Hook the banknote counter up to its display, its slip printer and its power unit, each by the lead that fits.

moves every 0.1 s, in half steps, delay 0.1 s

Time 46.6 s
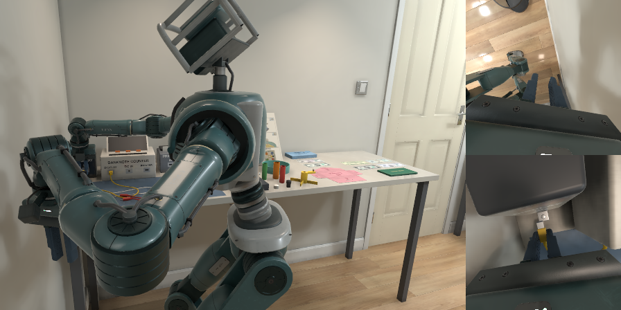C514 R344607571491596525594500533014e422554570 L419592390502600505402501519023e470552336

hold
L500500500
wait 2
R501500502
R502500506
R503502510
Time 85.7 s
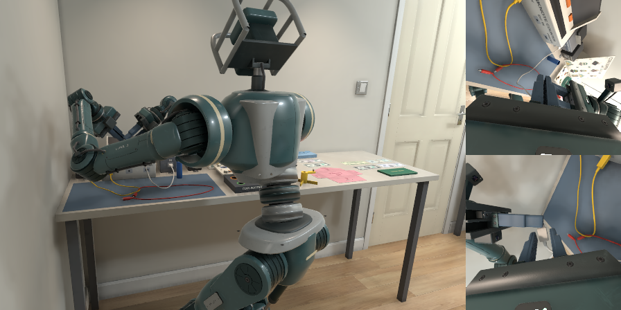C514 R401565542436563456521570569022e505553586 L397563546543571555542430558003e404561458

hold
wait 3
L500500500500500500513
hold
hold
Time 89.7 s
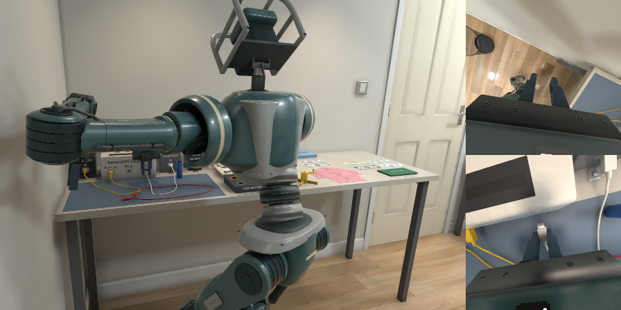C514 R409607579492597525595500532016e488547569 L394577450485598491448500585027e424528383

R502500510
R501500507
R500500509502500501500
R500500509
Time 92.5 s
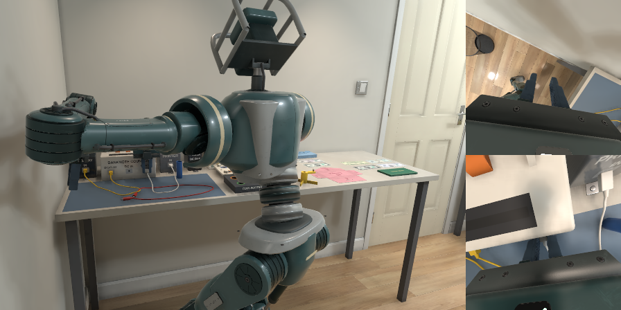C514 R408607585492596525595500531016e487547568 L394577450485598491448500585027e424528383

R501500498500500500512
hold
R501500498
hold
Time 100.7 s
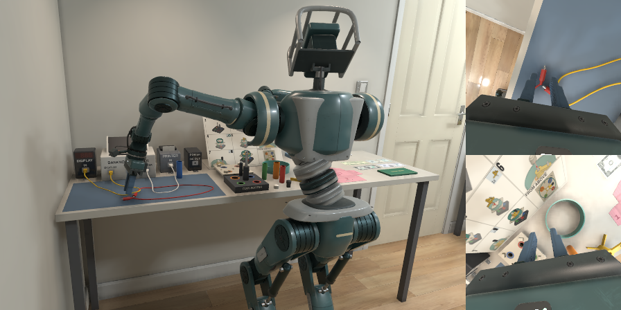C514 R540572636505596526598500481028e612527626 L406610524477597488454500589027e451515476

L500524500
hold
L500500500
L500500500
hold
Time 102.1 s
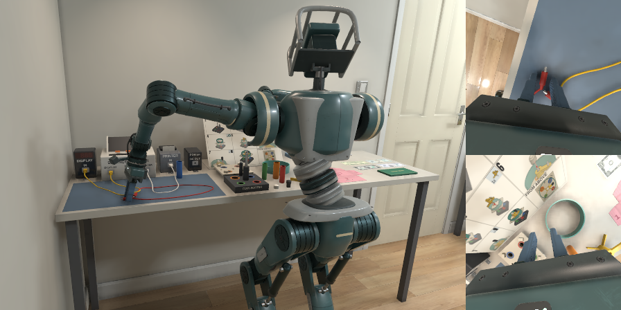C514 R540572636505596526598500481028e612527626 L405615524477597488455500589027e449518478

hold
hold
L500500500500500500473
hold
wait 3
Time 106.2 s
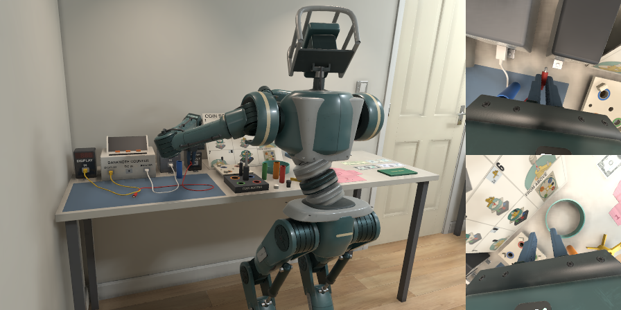C514 R540572636505596526598500481028e612527626 L454604609491597525594500533010e445561522

L528516523
L514510520
L506504512
hold
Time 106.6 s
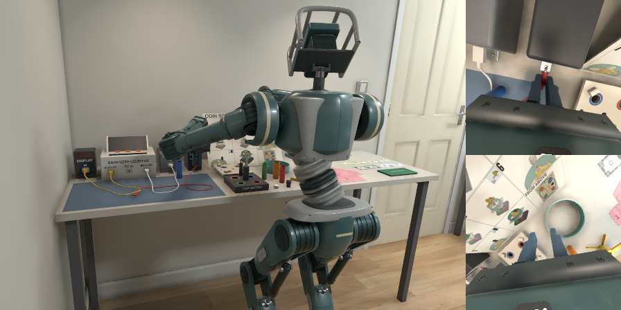C514 R540572636505596526598500481028e612527626 L459607614491597525594500533010e447564528

L500500500
hold
L498500500498500500500
L496500504
L496500508
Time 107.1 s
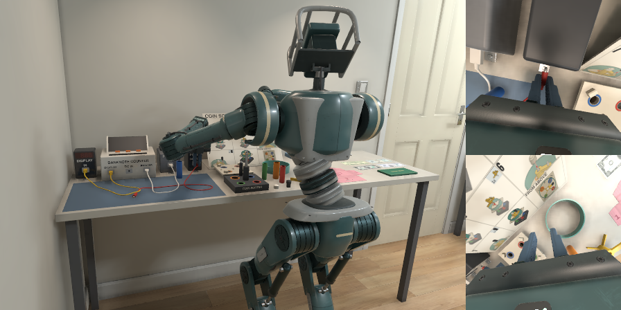C514 R540572636505596526598500481028e612527626 L460607615491597524594500533010e448565529

L496500510
L496500512
L496500512
L494500514
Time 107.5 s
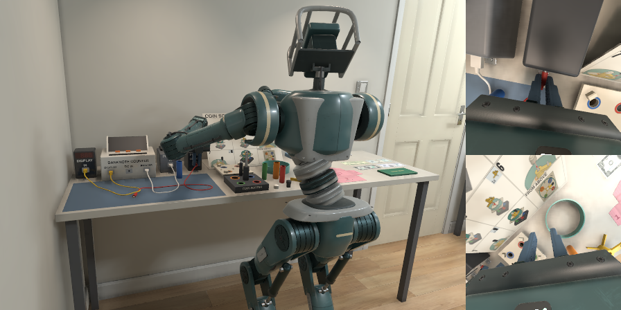C514 R540572635505596526598500481028e612527626 L459607616492597523594500533011e448565531

L494500514
L494500516
L492500518
L492502520
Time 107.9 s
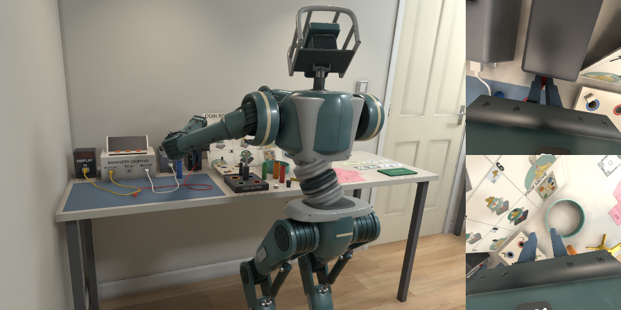C514 R540572635505596526598500481028e612527626 L458607618492597523594500533011e449565533

L490502522
L498502502500500500500
L498502502504500502500
hold
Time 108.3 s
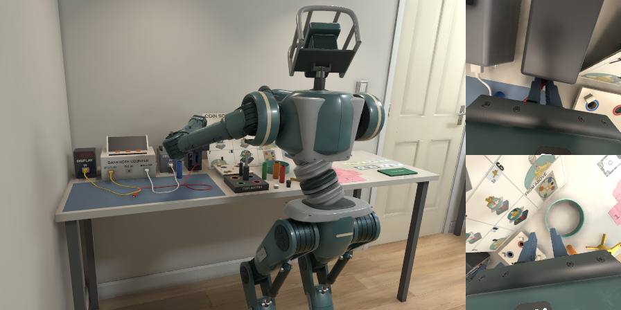C514 R540572635505596526598500481028e612527625 L458607618492598521595501533011e449565534

hold
hold
hold
L498502504504498500500
L500502500
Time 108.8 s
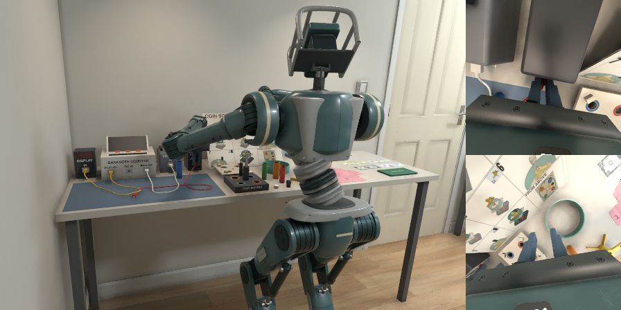C514 R540572635505596526598500481028e612527626 L458607618492597522595501533011e449565533

L500502498
hold
L500500496
hold
hold
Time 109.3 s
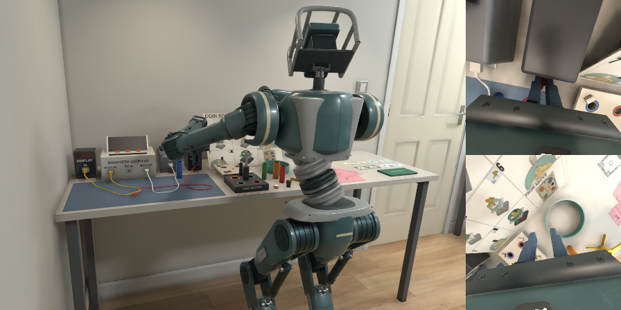C514 R540573636505596526598500481028e612527626 L458607618492597524594500533011e449565532

L500500500500500500500
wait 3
L500500498500500500513
hold
hold
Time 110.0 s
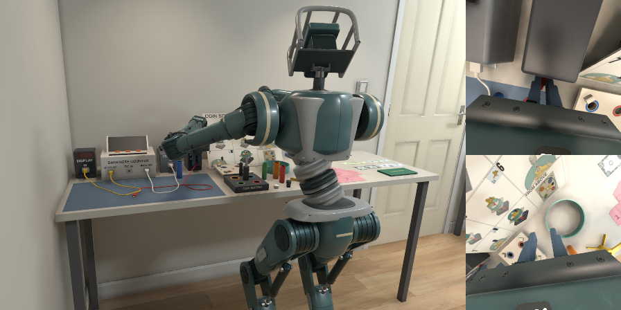C514 R540572636505596526598500481028e612527626 L458607618492597524594500533015e449565532

hold
hold
hold
L502478494
L502458484500496502504
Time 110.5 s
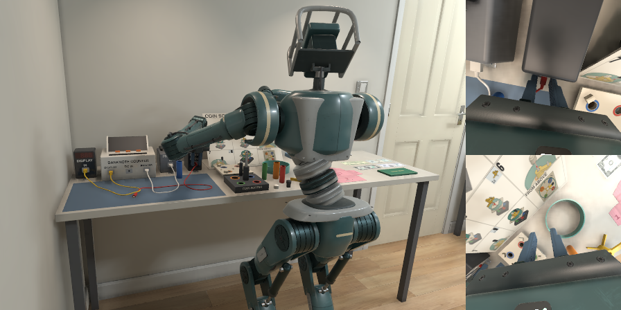C514 R540572636505596526598500481028e612527626 L459607618492597524594500533024e449565532

L493440470500482502500
L481438458500464500500
L465442443500446498500
L457458433500436500500
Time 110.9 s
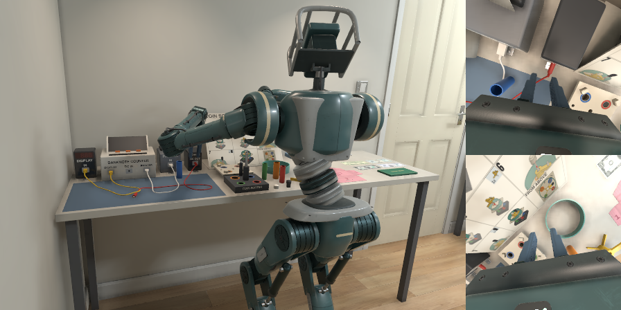C514 R540572636505596526598500481028e612527626 L456594611487597522587501550028e446561529

L453474427500430500500
L455488429500428500500
L455496427500430500500
L450498423500430500500
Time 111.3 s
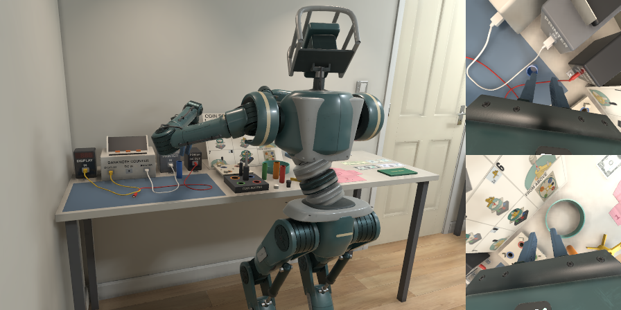C514 R540572636505596526598500481028e612527626 L446590595477597513551500586028e443557519

L450500421500430500500
L450500419500430500500
L452500421500430500500
L450500421500430500500
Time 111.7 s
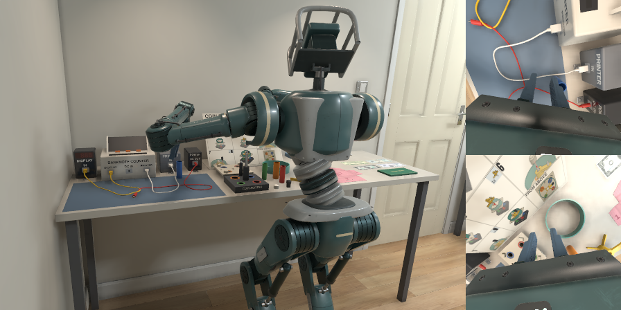C514 R540572636505596526598500481028e612527626 L436589578474597500501500600028e442552506

L452500421500430500500
L452500419500430500500
L454498421500430500500
L454500423500430500500
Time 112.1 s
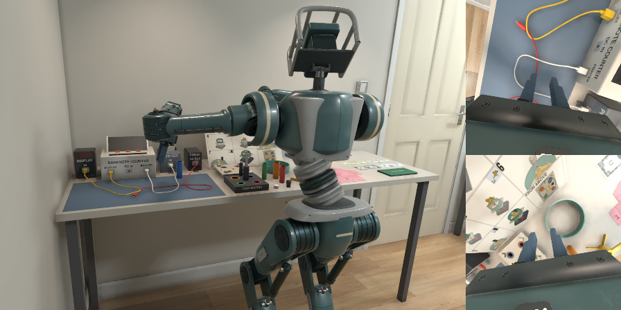C514 R540572636505596526598500481028e612527626 L426589561477597487452500588028e442541494

L457504425500430500500
L459510427502428500500
L463524435502430500500e510466480
L467538439500432500500e506486488
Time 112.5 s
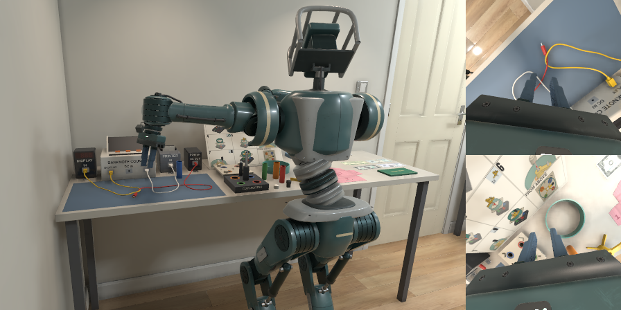C514 R540572636505596526598500481028e612527626 L417591545487597478414500551028e444527486

L471552449500436500500
L477554458500442502500
L483546470500454502500
L490530482500470500500
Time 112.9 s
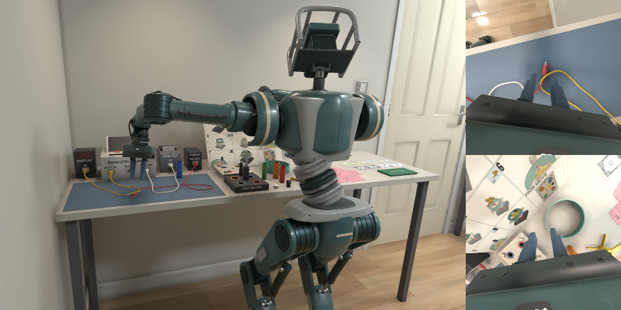C514 R540572636505596526598500481028e612528626 L411602535497597474400499508028e445526485

L496516490500484500500
hold
hold
hold
hold
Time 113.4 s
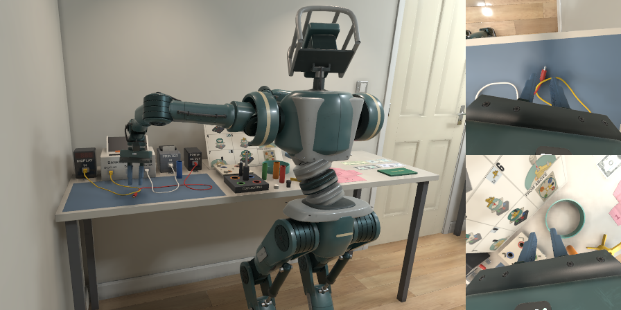C514 R540572636505596526598500481028e612527626 L410605533500597474400499498028e445527485

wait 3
L498510490500502500492
L498522482500502498500
L498532478500502498500
L498536482
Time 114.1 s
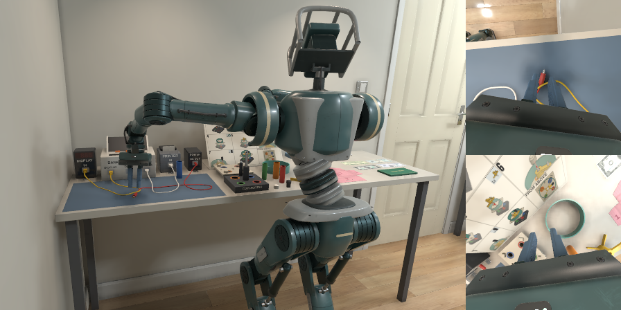C514 R540572636505596526598500481028e612527626 L410607531500597474400500499020e445526485

L500532490
L500528498
L500516500
L500506500
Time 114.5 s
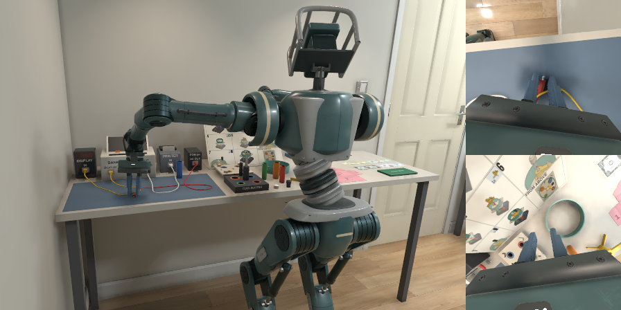C514 R540572636505596526598500481028e612527626 L410614529500597474400500499020e444527485

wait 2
L500502500
L500504500
L500506500
L500506500
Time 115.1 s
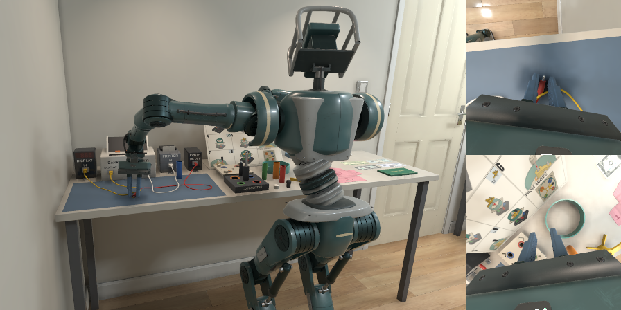C514 R540572636505596526598500481028e612527626 L410615529500597474400500499020e444527485

L500508500
L500508500
L500500500
hold
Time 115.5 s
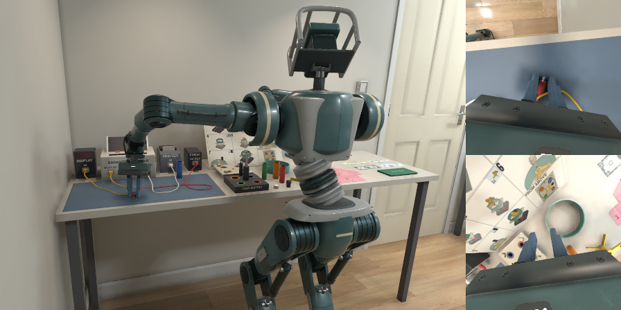C514 R540572636505596526598500481028e612527626 L410615529500597474400500499020e444528486

hold
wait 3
L500500510
L500500520
L500500522
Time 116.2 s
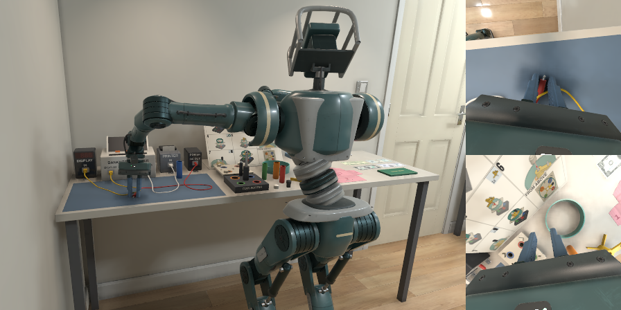C514 R540572636505596526598500481028e612527626 L410615530500597474400500499020e444528486

L500498518
L500500512
L498500506
hold
